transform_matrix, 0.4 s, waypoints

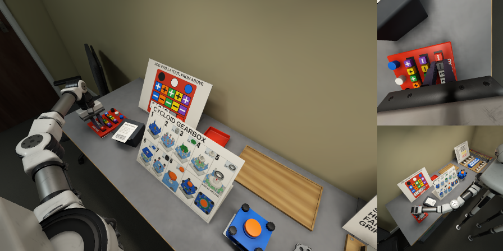R 516 589 46, 0 -21 -98, -100 0 0, 17. Base. Camera 336 -153 727, 53 42 -74, 64 -77 2
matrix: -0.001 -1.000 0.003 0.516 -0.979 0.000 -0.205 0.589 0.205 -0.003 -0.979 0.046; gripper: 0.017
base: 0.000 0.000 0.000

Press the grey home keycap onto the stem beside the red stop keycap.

matrix: -0.001 -1.000 0.005 0.516 -0.978 0.000 -0.207 0.589 0.207 -0.005 -0.978 0.045; gripper: 0.032
